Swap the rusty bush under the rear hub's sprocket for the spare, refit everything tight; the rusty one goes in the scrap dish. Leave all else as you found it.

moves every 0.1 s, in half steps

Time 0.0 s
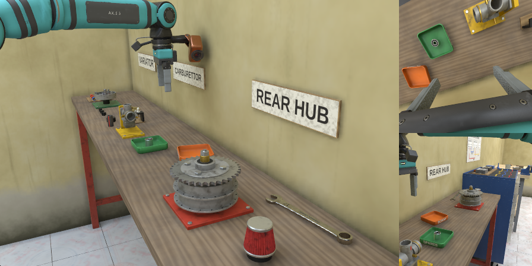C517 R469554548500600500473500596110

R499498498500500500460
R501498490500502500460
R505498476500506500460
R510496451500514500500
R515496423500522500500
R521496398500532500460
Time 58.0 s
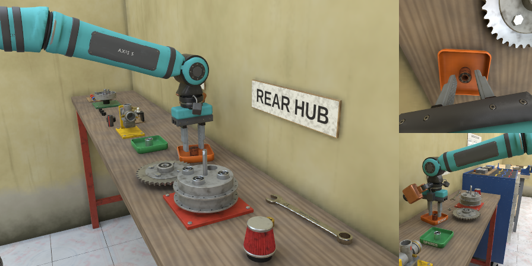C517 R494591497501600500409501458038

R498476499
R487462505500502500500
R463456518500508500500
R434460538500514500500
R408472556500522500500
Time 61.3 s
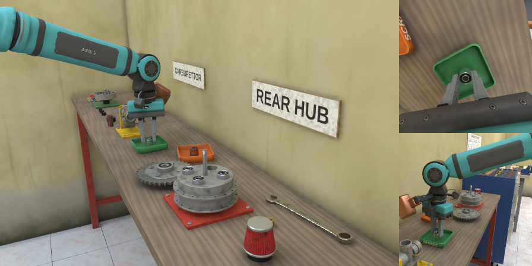C517 R457592521500600500401500484024

R498464498
R501434494
R504416488
R516406466
R529414442
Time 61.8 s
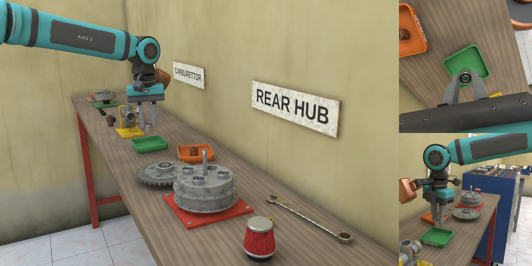C517 R458577518500600500401500484024

R546436412
R557460393
R562476380
R565482376
R567484374
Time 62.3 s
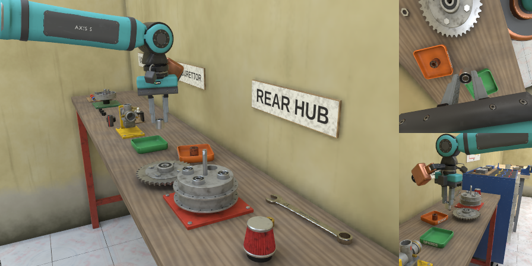C517 R470569497500600501401500484024

R566486376
R566486376
R566484376
R566484376
R566486376
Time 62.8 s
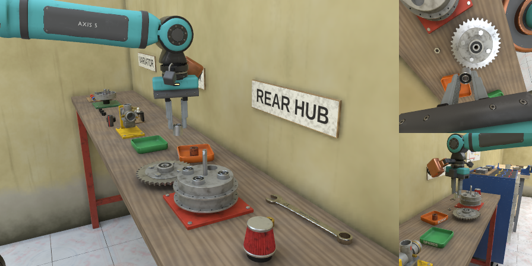C517 R486566468500600501401500484024

R566486376
R568484376
R568486376
R565490380
R555514395
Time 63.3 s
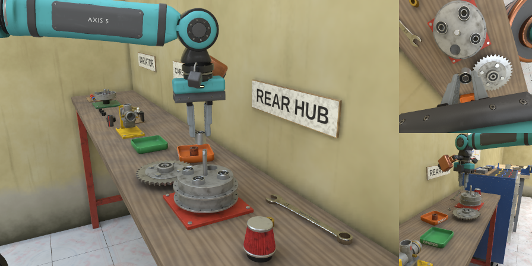C517 R500564442500600501401500484024

R542540417
R525554449
R511550477
R503530494
hold
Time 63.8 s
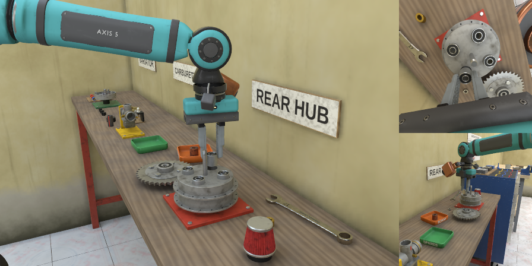C517 R505573433500600500401500484024

hold
hold
R498498502
hold
R497498504
R497498504
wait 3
R496498499
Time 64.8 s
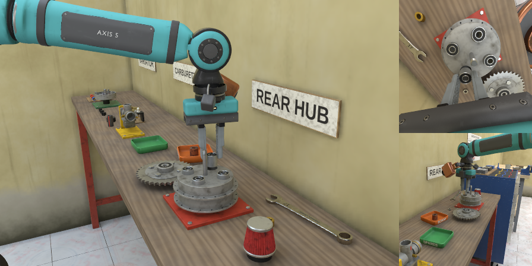C517 R505573433500600500401500484024

R496500499
R496504499
R496508499
R498510500
R498510500
